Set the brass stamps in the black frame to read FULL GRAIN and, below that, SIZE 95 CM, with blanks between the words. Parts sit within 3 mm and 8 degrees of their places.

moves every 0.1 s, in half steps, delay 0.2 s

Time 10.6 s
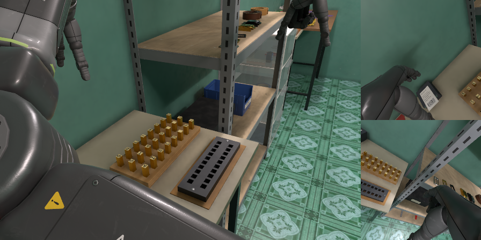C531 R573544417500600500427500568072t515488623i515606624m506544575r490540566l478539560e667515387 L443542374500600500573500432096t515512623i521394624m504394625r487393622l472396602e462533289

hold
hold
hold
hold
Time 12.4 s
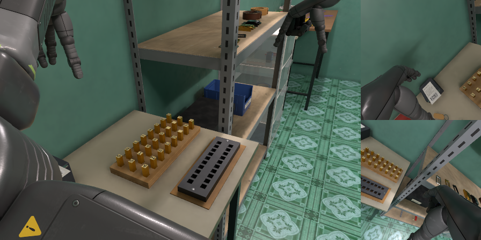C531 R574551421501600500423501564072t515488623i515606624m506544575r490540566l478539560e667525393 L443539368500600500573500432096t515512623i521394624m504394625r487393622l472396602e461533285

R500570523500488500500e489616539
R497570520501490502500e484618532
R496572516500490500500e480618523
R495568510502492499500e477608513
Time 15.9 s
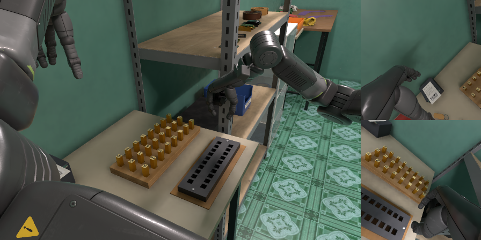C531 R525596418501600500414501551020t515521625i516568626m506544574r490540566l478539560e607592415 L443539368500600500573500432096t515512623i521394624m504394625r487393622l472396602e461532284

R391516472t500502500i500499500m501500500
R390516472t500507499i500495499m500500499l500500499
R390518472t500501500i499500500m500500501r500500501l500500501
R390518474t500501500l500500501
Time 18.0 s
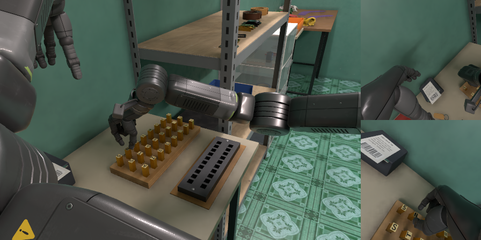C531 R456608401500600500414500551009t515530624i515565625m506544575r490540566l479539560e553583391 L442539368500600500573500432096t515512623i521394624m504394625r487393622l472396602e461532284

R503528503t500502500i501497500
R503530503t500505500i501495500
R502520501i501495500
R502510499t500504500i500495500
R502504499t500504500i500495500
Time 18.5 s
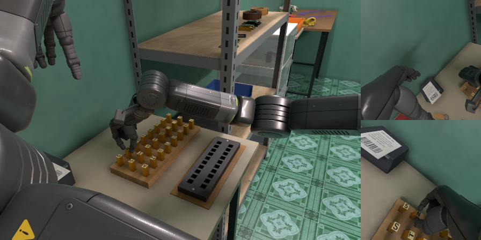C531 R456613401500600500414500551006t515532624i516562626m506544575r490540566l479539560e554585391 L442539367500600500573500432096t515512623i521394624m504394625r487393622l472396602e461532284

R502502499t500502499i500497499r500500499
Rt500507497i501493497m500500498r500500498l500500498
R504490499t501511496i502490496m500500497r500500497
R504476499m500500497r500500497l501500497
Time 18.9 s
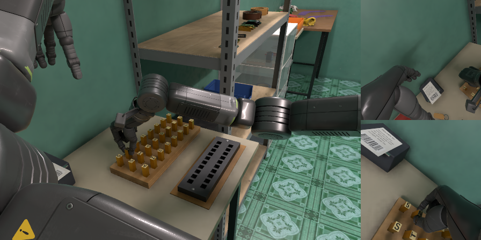C531 R456614401500600500414500551002t515534625i516559626m506544575r490540566l479539560e554586390 L442539367500600500573500432096t515512623i521394624m504394625r487393622l472396602e461532284

R502454501t501511497i502490497m500500497r500500497e494474508
R504440501m500500497r500500497l501501497e493468511
R520438503m500500497r500500497e503474516
R537448506t501510497i501489496m500500497r500500497l500500498
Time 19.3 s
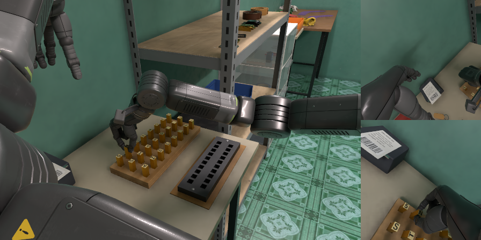C531 R456611401500600500414500551001t515535624i516558625m506544571r490540563l479539557e553584391 L442539368500600500573500432096t515512623i521394624m504394625r487393622l472396602e461532284

R562462513m500500497r500500497l500500498
R582476517
R598488521m500500497r500501498l500501498
R607494523
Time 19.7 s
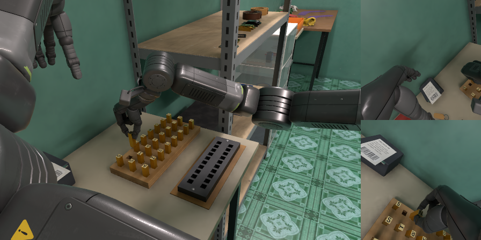C531 R460601402500600500414500551001t515535624i516558625m507544568r491540560l479540554e557582396 L442539367500600500573500432096t515512623i521394624m504394625r487393622l472396602e461532284

R609498522
R611500521500502500500m500501498r499501499l500501499
R611500521
R611498521e593516533
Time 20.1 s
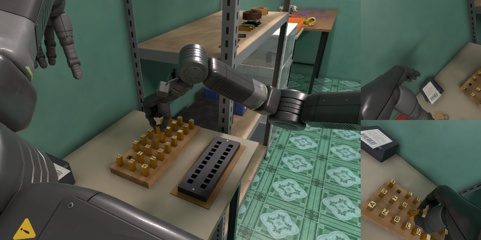C531 R480599406500600500414499551001t515535624i516558625m507544565r491541557l479541552e572589405 L442539368500600500573500432096t515512623i521394624m504394625r487393622l472396602e461532284

R611498521r500501499
R608498520
R599498519
R584500517
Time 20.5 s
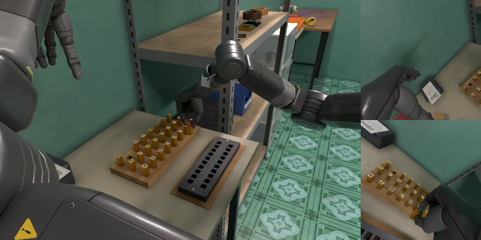C531 R504599412499600501414499551002t515535624i516558625m507545563r490542556l478542551e591593411 L443539368500600500573500432096t515512623i521394624m504394625r487393622l472396602e461533284

R564508512
R544516508
R521528502
R508536500
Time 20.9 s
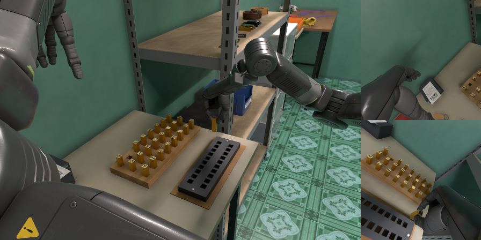C531 R522600415499600501414499551002t515535624i516558625m507545563r490542556l478542551e608595413 L443538368500600500573500432096t515512623i521394624m504394625r487393622l472396602e461532284

R499534498
R499524498
R501514498
hold
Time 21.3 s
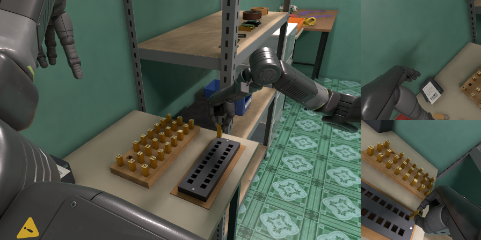C531 R524606416499600500414499551002t515535624i516558625m507545563r490542556l478542551e613597412 L443539368500600500573500432096t515512623i521394624m504394625r487393622l472396602e461533284

hold
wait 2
R499496498
R498496499
hold
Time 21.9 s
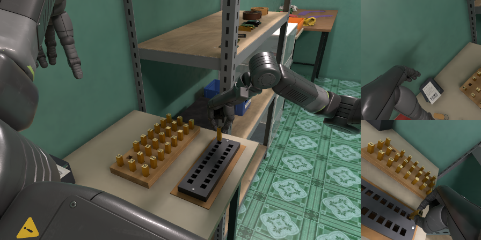C531 R524608416500600500414499551002t515535624i516558625m507545563r490542556l478542551e614598412 L443539368500600500573500432096t515512623i521394624m504394625r487393622l472396602e461533284

hold
hold
R501502496501502502500
R502504493501502504500
R502506493
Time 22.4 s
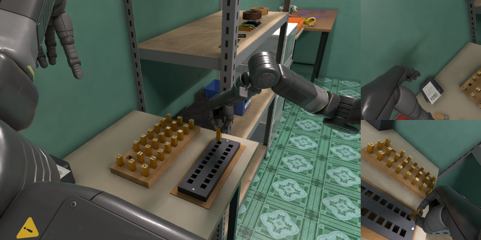C531 R524608416500600500414499551002t515535624i516558625m507545563r490542556l478542551e614598412 L443539368500600500573500432096t515512623i521394624m504394625r487393622l472396602e461533284

R501506498
R501510498
R501514498
hold
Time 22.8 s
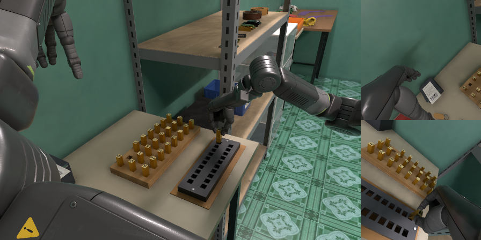C531 R524610415498600501415498552002t515535624i516558625m507545563r490542556l478542551e615599411 L443539368500600500573500432096t515512623i521394624m504394625r487393622l472396602e461533284

hold
hold
R500506500
R500514500
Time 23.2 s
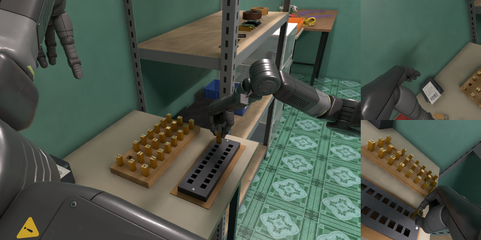C531 R524612415498600501415498552002t515535624i516558625m507545563r490542556l478542551e616600410 L443539368500600500573500432096t515512623i521394624m504394625r487393622l472396602e461533284

R501516498
R501508498t500508498i501492498r500501500
Rt500503499i500497499r500501500
Rt500499500i500501500r500499500
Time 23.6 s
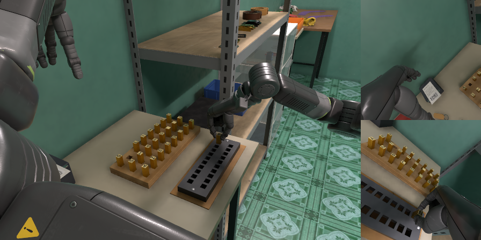C531 R524615415498600501415498552002t515535624i516558625m507545563r490542556l478542551e617601410 L443539368500600500573500432096t515512623i521394624m504394625r487393622l472396602e461533284

R501496498r500499500
R501490498t501498500i500502500
R499474498t501498500i500502500
R498460501502500499500t500497500i499503500
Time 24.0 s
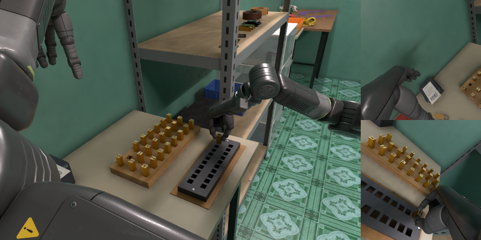C531 R524615415498600501415498552004t515534624i516560626m507545563r490542556l478542551e617601409 L443539368500600500573500432096t515512623i521394624m504394625r487393622l472396602e461533284

R486458510503500497500m500499503r500499502l500499501
R471466527507500494500m500498504r500500504
R450480548512500490500t500499500i500501500m500497505r500499503l500498505
R433490564516498489500m500500506r500499506l500499504
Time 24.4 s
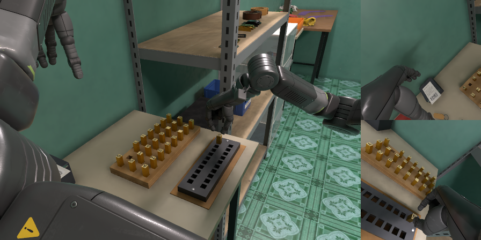C531 R522608417499600502415498552008t515530624i515563626m507544565r490541557l478541552e613599411 L443538368500600500573500432096t515512623i521394624m504394625r487393622l472396602e461533284

R427494570517498489500m500500505
R432498566517498489500r500500504l501500502
R446504551514498492500m499500502r500500502
R464508534509498495500m499500502r500500502l500500502
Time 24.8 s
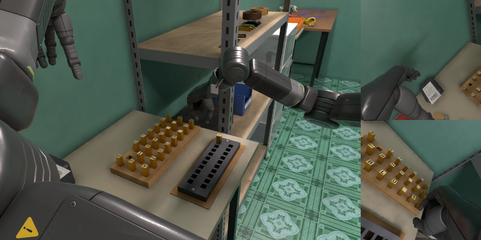C531 R511606428506599511414500551009t515530624i515564626m507543571r490540563l478540556e599594413 L443539368500600500573500432096t515512623i521394624m504394625r487393622l472396602e461533284

R482506518506500498500l500500502
Rm500501502
hold
hold
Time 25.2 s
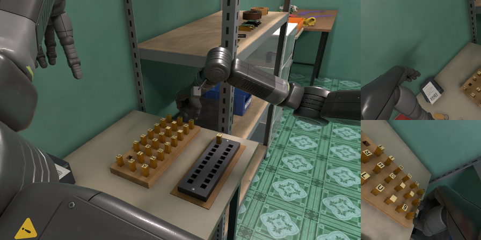C531 R503608437511598518414501551009t515530624i515564626m506543573r490540566l478540559e591591413 L443539368500600500573500432096t515512623i521394624m504394625r487393622l472396602e461533284

hold
R504514501l500499501
R505530503t500502500i500496500
R505532503t500504500i501494500
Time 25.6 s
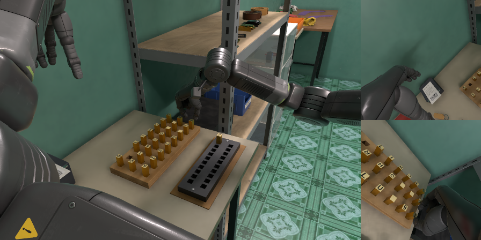C531 R503608437511598518414500551009t515530624i515564626m506544574r490540566l478540559e591591412 L443539368500600500573500432096t515512623i521394624m504394625r487393622l472396602e461532284

R502520501t500504500i501494500
R501510498t500504500i501494500
R501506498t499500500i500498499
Rt500504499i500494498m500500499r500500499l501501499
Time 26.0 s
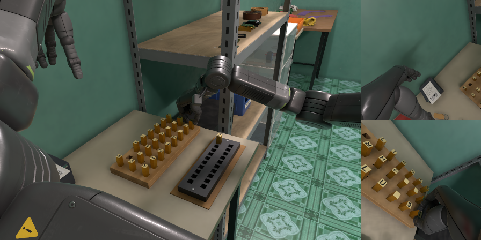C531 R503613437511598518414500551004t515533624i516559626m506544574r490540566l478539560e593593412 L443539368500600500573500432096t515512623i521394624m504394625r487393622l472396602e461533284

Rt501509497i501491496m500500497r500500497l501501497
R501490498t502512496i502489496
R501476498m500500497r500500497l501500497
R499454498i502489497m500500497r500500497
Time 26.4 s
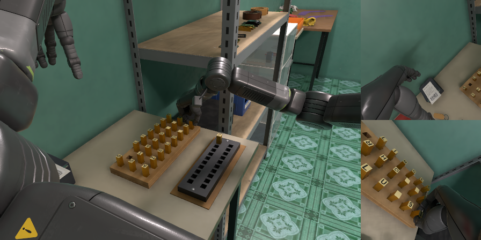C531 R503614437511598518414500551002t515534624i516557625m506544573r490540564l479540558e593594412 L443539368500600500573500432096t515512623i521394624m504394625r487393622l472396602e461533284

R503442495i502489496m500500497l500500498e489470512
R513440481t501510497i502488496m500500497r500500497l500500498
R526446461
R543462435m500500497r500500497l500501498
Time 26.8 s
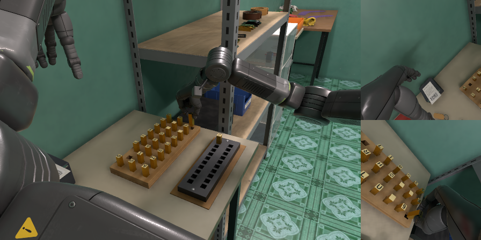C531 R504606437511598518414500551001t515534624i516557626m506544569r491540561l479540555e592591413 L443539368500600500573500432096t515512623i521394624m504394625r487393622l472396602e461532284

R556476415501502502500
R562488407t501511497i501489496m500500497r499501498l500501498
R559496412
R547506432500502500500m500501497l500501499
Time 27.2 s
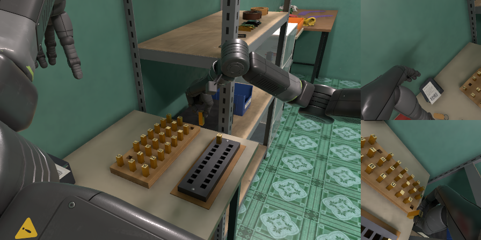C531 R511600426510598518414499551002t515534624i517557626m506544566r491540558l479540553e596590414 L443539368500600500573500432096t515512623i521394624m504394625r487393622l472396602e461533284

R532518453r500501499l500501499
R517530474
R505536490
R501534498r500502499
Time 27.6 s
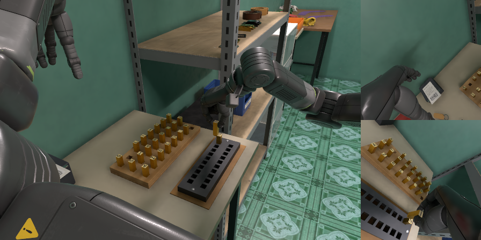C531 R521601411509598519415498552002t515534624i516557625m506545563r490541556l478542551e601594413 L443539368500600500573500432096t515512623i521394624m504394625r487393622l472396602e461533284

R500526500
R501512498
R501504498
hold
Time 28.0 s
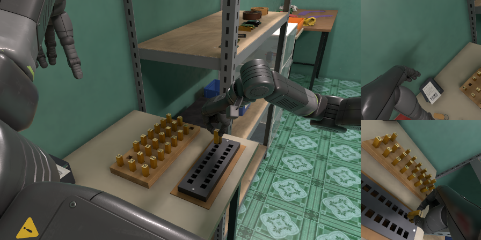C531 R521608411509598518415498552002t515534624i516557625m506545563r490543556l478542551e603597412 L443539368500600500573500432096t515512623i521394624m504394625r487393622l472396602e461533284

hold
R501500498502500501500
R501504498506502505500
R501504498
R501504498
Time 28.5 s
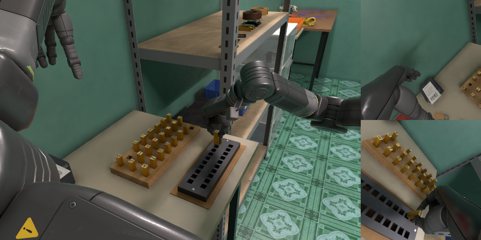C531 R521608411509598519415498552002t515534624i516557625m506545563r490543556l478542551e604598411 L443539368500600500573500432096t515512623i521394624m504394625r487393622l472396602e461533284

R501508498
R501514498
R502512499
hold
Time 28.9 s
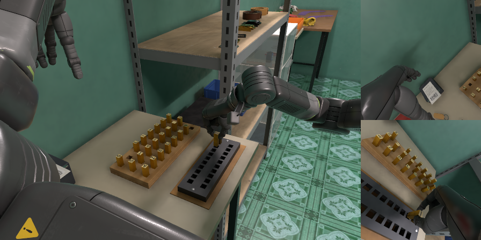C531 R521610411508598521415495553002t515534624i516557625m506545563r490543556l478542551e605599411 L443539368500600500573500432096t515512623i521394624m504394625r487393622l472396602e461533284

hold
hold
R499504498
R499512498
